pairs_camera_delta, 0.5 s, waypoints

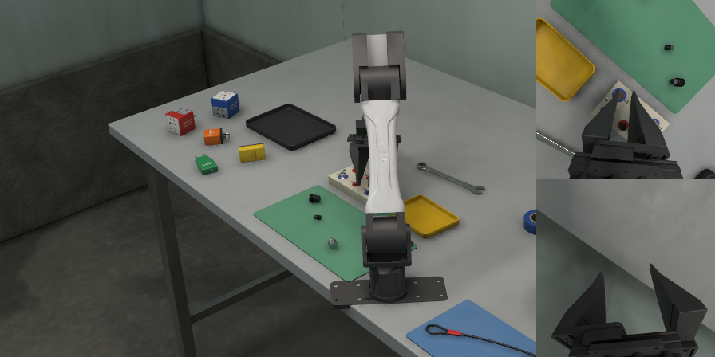R 806 -105 1747, 7 90 44, -99 2 12, 75. L 193 4 1797, -6 99 15, -89 -12 43, 21. Camera 964, -9 -86 -50

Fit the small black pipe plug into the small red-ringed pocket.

R: position x=+0 y=+0 z=+0 | L: position x=-39 y=+15 z=-12 rotation rx=-5.4 ry=-29.6 rz=-18.8
